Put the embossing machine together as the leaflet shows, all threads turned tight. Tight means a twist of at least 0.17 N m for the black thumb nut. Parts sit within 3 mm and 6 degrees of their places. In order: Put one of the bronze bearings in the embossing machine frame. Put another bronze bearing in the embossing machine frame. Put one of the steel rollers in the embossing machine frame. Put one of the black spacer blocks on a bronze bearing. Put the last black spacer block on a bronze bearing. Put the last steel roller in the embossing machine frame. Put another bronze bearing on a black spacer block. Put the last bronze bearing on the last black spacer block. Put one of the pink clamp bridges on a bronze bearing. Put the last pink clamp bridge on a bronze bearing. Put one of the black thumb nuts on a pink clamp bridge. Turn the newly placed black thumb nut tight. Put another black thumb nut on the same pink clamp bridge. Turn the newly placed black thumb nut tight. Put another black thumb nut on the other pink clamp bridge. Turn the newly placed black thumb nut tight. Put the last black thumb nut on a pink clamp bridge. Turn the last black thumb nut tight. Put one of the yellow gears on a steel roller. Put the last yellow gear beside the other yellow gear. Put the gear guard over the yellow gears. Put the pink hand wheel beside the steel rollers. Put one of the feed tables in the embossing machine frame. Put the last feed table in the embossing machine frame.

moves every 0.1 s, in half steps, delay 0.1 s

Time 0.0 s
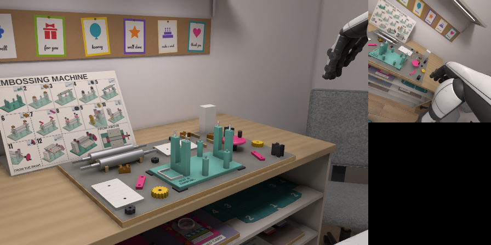C515 R615521466500600500450500587136t521485675i530648677m506649678r482650673l460647646e608450340

hold
B505500503
B516499511
B531499521
B545498530
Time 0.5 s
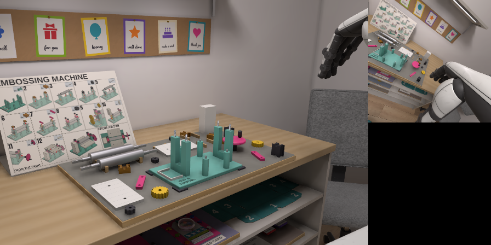C515 R610521469500600500448500586136t521484675i530648677m506649678r482650673l460647646e606450343

B552498534
B554499535
B550499533
B540499527
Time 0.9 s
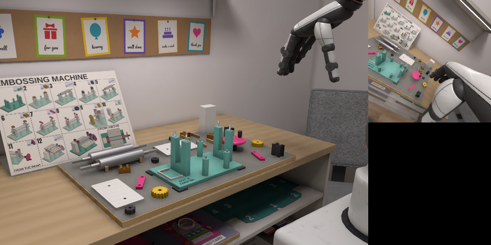C515 R587521488500600500440500580136t521484675i530648677m506649678r482650673l460647646e597450360

B527499518
B512499509
hold
hold
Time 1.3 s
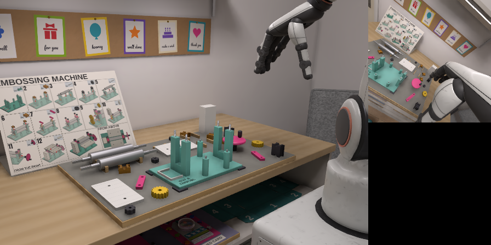C515 R576521495501600499436501577136t521484675i530649677m506649678r482650673l460647646e591450370

hold
hold
hold
hold
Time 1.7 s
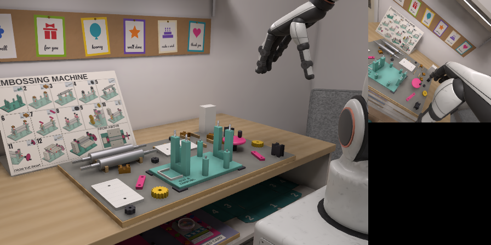C515 R576521495500600500436500577136t521484675i530648677m506649678r482650673l460647646e591450370

hold
R500504500
R500516500e500516500
R500532500e500534500
R500544500e500542500
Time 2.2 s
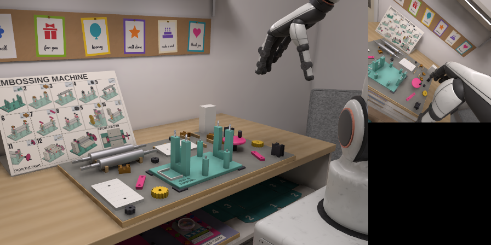C515 R576523495500600500436500577136t521484675i530649677m506649678r482650673l460647646e591451370

R500546500e500542500
R500540500e500540500
R500526500e499536499
hold
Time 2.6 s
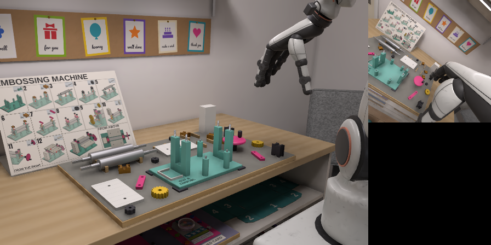C515 R576533495500600500436500577136t521484675i530648677m506649678r482650673l460647646e591460370

hold
hold
hold
hold
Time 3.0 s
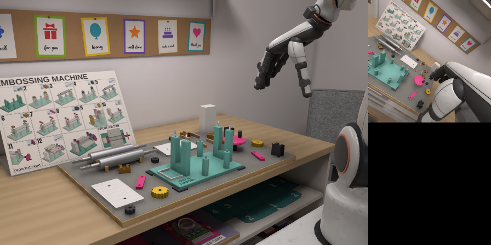C515 R576534495500600500436500577136t521484675i530648677m506649678r482650673l460647646e591463370

hold
Ri498500500m500486500r500495501
Ri495500500m500451489r500467498l502482507
Ri493500499m502422458r502419471l506440504
Ri494500499m503432436r503417436l510412472
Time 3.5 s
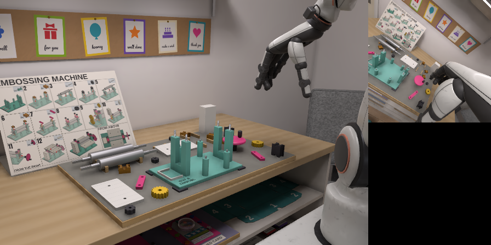C515 R576534495500600500436500577126t521485675i526648677m505615673r482627673l461636651e591463370

Rm504464447r503448427l508431436
Rr501486451l503469440
Rm500497490r501499482l501497469
Rm500500493r500501496l500502490
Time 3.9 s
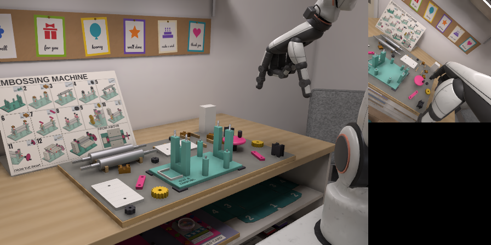C515 R576534495500600500436500577099t521484675i522648676m509562612r485557597l469554591e591463370

Rr500500498l500502495
Rl500501496
Rr500500499l501500498
Rt500501501i500495502
R490508510500498500500t500506501i500486502
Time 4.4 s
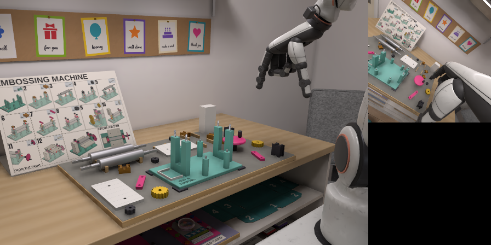C515 R576534495500600500436500577100t521484675i522648676m509562606r486557594l469555585e591463370

R473518523t500511501i500482502
R461526535500496500500t500515501
R460526539500494500500t500514501i500490500
R461526537t499513500i499489500
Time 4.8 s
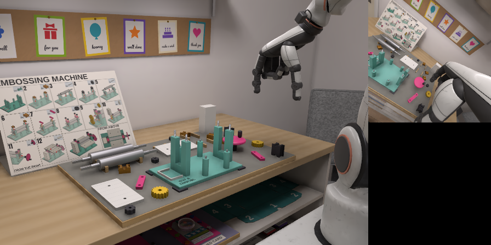C515 R571537499501600499435501576079t522496677i522630678m509562606r486557594l470555585e593461375

R461526537501496501500t500512500i500489500
R460526536t500511500i500489500
R458528537501496501500t500511500i500489500
R460526536503494500500t500510500i500489500
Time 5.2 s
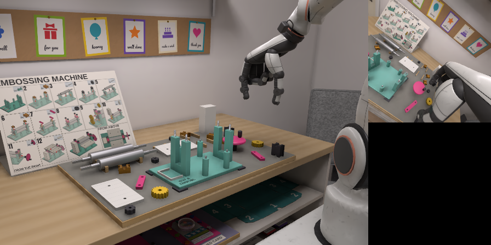C515 R562543508501600499432502573057t521511677i522618678m509562606r486557594l470555585e594459386

R460526536t500510500i500488500
R460526536503496503500t500510500i500487500
R460526539503494503500t500510500i500494500
R460526539t500510500i500494500
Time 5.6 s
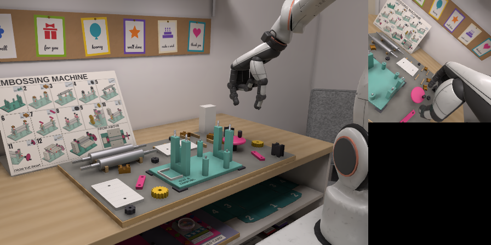C515 R553550516501600499429502571037t521524677i522603678m509562606r486557594l470555585e593459398

R460526536501496501500t500499500
R460526536501496501500t500502499i500492498m500500498r500500499l500500499
R461526537503496503500t500503500i499499500m499500500r501500500l501500500
R460526536503496503500m500500501r500500501
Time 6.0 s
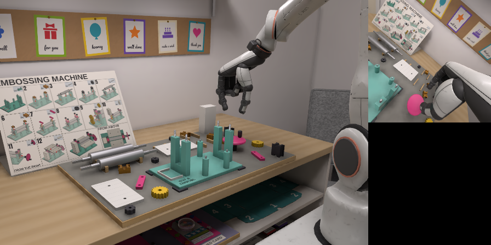C515 R544556524501600499427502568029t521529677i522596678m509562605r486557594l470555584e591460410

R460526536503496500500t500504500m500500501r500500501l500500501
R460526536503494500500t500503500
R461524537
R461524537501496501500
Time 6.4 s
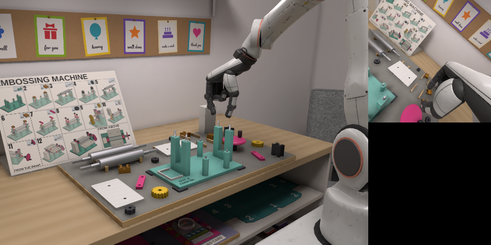C515 R535562532501600499424502565024t521535677i521598679m509562606r486557594l470555585e587463421

R460526536501496501500
R460526536501496501500
R458526537503496503500
R461524537503496503500
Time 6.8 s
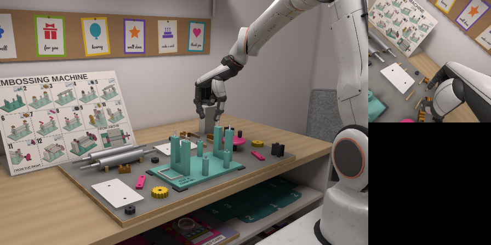C515 R526568541501600499422502563022t522536677i521598679m509562605r486557594l469555585e583467432

R461526537501496501500
R460524536501494501500
R460524536
R461524537503496503500
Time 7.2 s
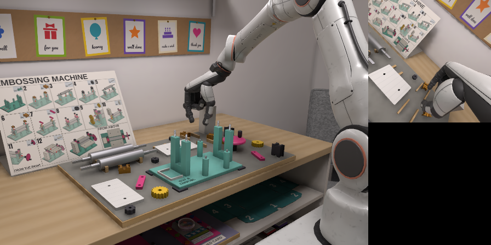C515 R516574549501600499420502559022t522536677i521598679m509562605r486557594l469555585e578474443

R460526536503496503500
R467530529501496501500
R477532522
R490524513
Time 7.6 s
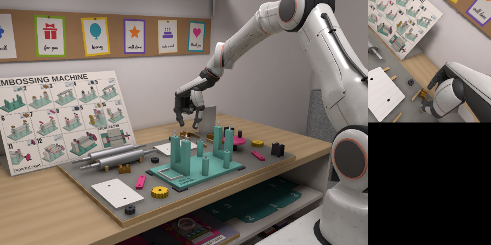C515 R508581557501600499418501557022t522536677i521598679m509562605r486557594l469555585e573482452

R497508503
hold
hold
hold
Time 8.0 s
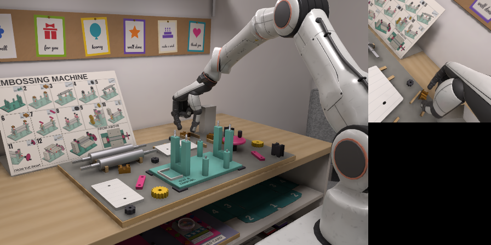C515 R506584559500600499418501557022t522536677i521598679m509562605r486557594l469555585e572484454

hold
hold
hold
R503496497
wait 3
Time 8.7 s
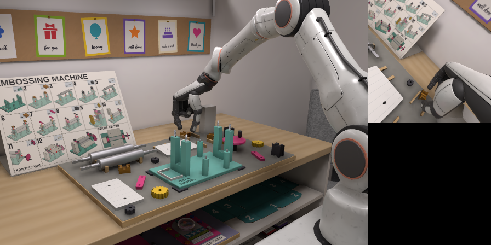C515 R506584559500600499418501557022t522536677i521598679m509562605r486557594l469555585e572484453

R497510497500498500500
R494522494501496501500
R496526496
R500520497
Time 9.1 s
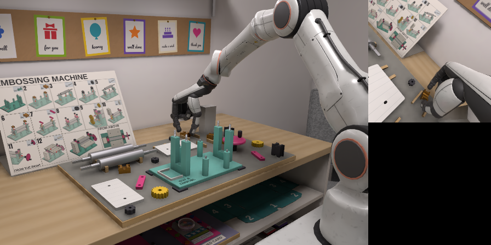C515 R506587558500600500417500555022t522536677i521598679m509562605r486557594l469555585e572485454

hold
hold
hold
Rt500505500i500493499
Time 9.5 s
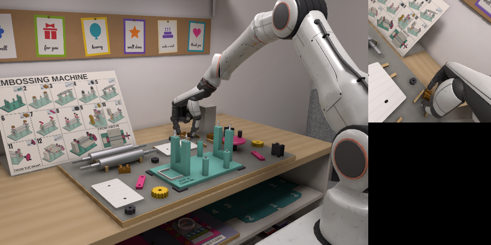C515 R506589558500600500417500555022t522536677i521598679m509562605r486557594l469555585e571485455

hold
Ri500493500
Rt499504500i500495500
Rt499504500i500495500
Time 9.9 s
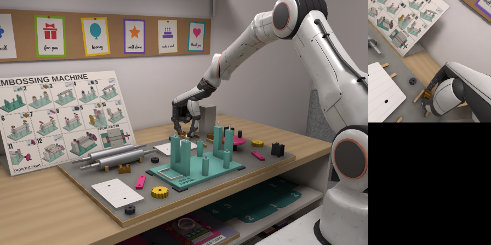C515 R506589558500600500417500555014t522541677i521591678m509562605r486557594l469555585e571485455

Rt500504500i501494500
Rt500505500i500495500
Rt500501499i500498499
Rt501505498i501495498m500500498r500500498l501500498
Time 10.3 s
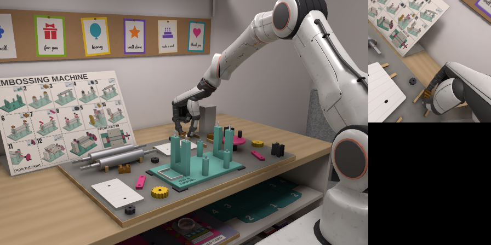C515 R506589558500600500417500555010t521543677i522587679m509562605r486557594l469555585e571485455

Rt501509497i501492497m500499495r500500496l501501496
Rt501511497i501491497m500499495r500500496
Rt501510498m500500495r500500496l501501496
Rt501506499i501495499m500500495r500500496l501501496
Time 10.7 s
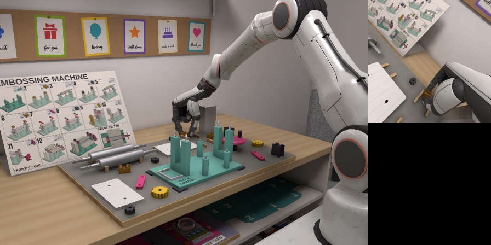C515 R506589558500600500417500555008t521544676i522586678m509561601r486557590l470556581e571485455

Rt500504499i500497499r500500496
Rm500500496r500501496l500501497
R500488497m500501497l500501498
R497468497r499502498
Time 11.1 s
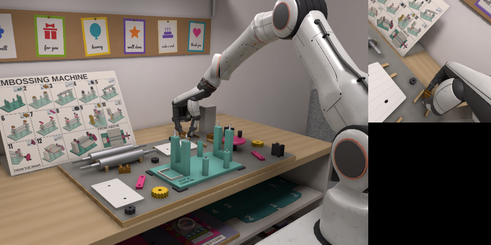C515 R506589558500600500417500555009t521544676i522586678m509562596r486557585l470557577e571485455

R483456486500490500500
R461460465501472499500
R440474446500458500500t501505499i501495499m500500499r500501499
R429484438500452500500t501507499i501494499m500500498r500501498l500500498
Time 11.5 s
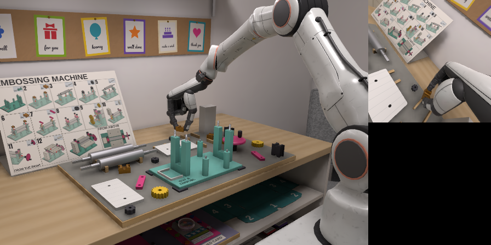C515 R499581553500600501410500543009t521544676i522586678m509563595r486559584l470558576e571484453

R425496431497448500500i501493498m500501497r500501497l500501497
R422504431497448500500t501508498i501492498m500501496r500501497
R428512436499450501500t501509497i501491497r500501497l500501498
R436516442499454501500m500500498r499502498
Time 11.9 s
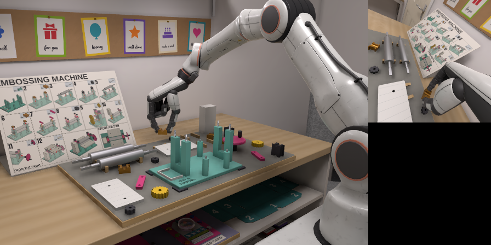C515 R483581539501600501400501506009t521545676i522586678m509564591r486560581l469559574e564487454

R453522457497466503500t501510498i501490498
R472530474497480503500m500500499
R488526487499490501500
hold
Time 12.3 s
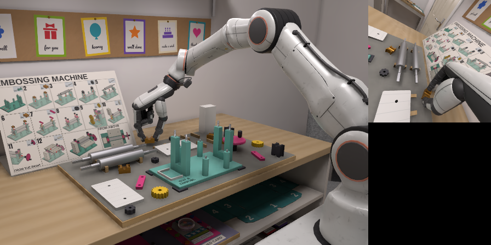C515 R473587531500600500401500483009t521545676i522586679m510564589r485561580l469559573e558493456

R501500499499500501500
hold
hold
hold
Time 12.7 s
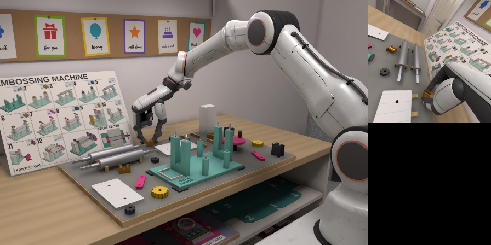C515 R473588530500600500402500482009t521545676i522586679m510564589r485561580l468559573e557494457

hold
R503498500498502504500
R503500500498502507500
R503504500498502504500
R501506499
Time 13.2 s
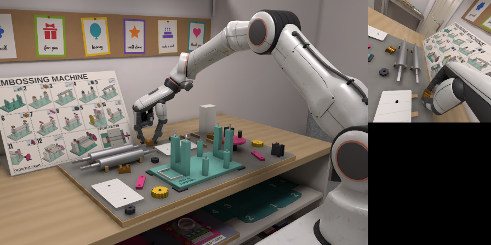C515 R473588531497600499401497483009t521545676i522586679m510564589r485561580l468559573e558494457

R501504499
hold
hold
Rt500507498i501492497
Rt500502499i500497499
